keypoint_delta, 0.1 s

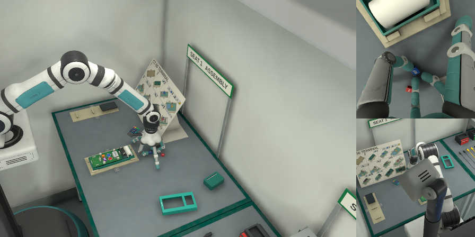R -53 1176 1137, 0 100 0, 78 0 63, 26, tips 0 -21 133, 108 -35 133, 12 17 133, -12 16 133, -109 -36 132. Base. Camera 1182, 5 64 77, 100 -7 0

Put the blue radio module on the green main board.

R500500500497500497504500503t500500500i504499496m500500500r500500500l497499498 B500500500
